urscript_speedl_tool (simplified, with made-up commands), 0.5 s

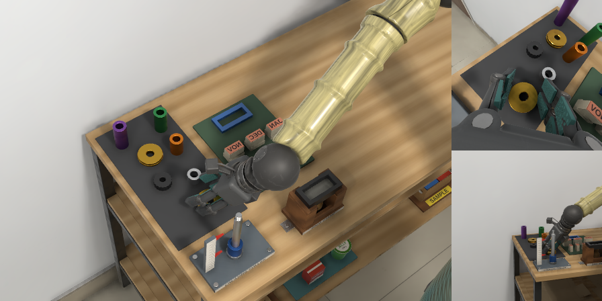R 10 1167 715, -54 81 24, 41 0 91, 54. Camera 1197, 4 82 58, 100 -4 0

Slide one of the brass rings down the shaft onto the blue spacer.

speedl(in_tool([0.040, -0.004, -0.062, 0.13, 0.00, -0.16]), a=5)
rq_move(154)
